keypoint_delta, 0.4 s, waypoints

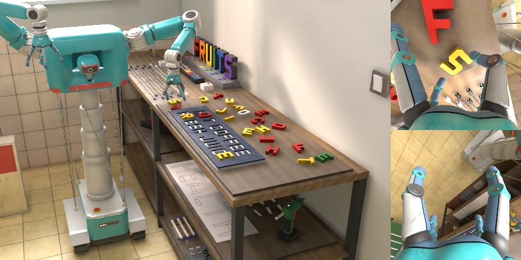R -678 521 1973, 0 100 0, 94 0 35, 126, tips 0 -73 123, 72 0 123, 0 72 123, -72 0 123. L -122 792 2262, 0 100 0, -82 0 -58, 68, tips 0 41 124, 97 0 108, 0 -41 123, -96 0 108. Base. Camera 844, -1 40 92, 100 2 0

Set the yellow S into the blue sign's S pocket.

R500500500 L500522499496500496503500501t500500500i500500499m500500500r500500500 B500500500
